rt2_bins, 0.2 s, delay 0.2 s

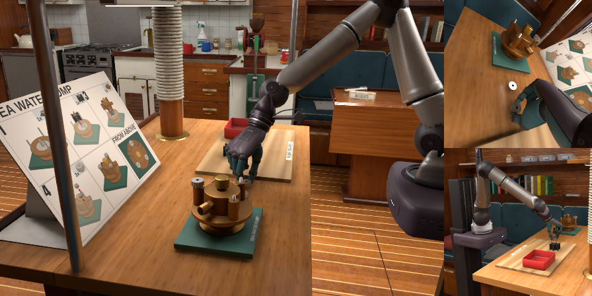R 512 130 17, 0 0 -100, 49 87 0, 9, tips 14 30 124, 15 64 126, 7 45 62, -10 43 56, -22 41 51. Base. Camera 342 964 432, 25 -90 -36, -96 -27 1

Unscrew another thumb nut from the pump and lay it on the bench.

0 128 128 128 128 128 128 205 128 123 128 128 133 128 128 128 130 128 128 129 128 128 129 128 128 128
